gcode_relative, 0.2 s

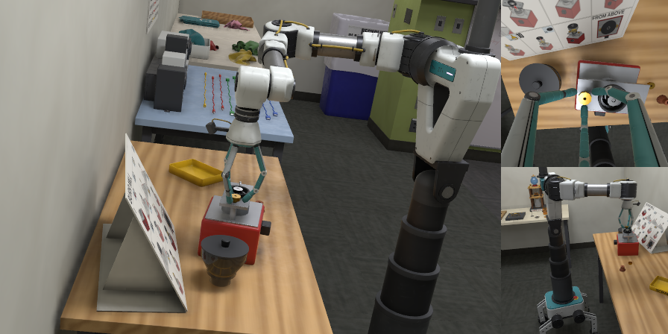R 540 -17 173, 0 0 -100, -69 -72 0, 34, tips 0 -24 199, 20 12 199, -20 11 199. Base. Camera 923 1397 772, -26 -91 -33, -96 23 14

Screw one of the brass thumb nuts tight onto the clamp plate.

G91 G1 X0.0 Y0.0 Z0.0 A0.0 B0.0 C0.0 S31.8
M100 (thumb) 0.0 2.1 0.0
M100 (index) -2.0 -0.8 0.1
M100 (middle) 1.5 -0.6 0.1
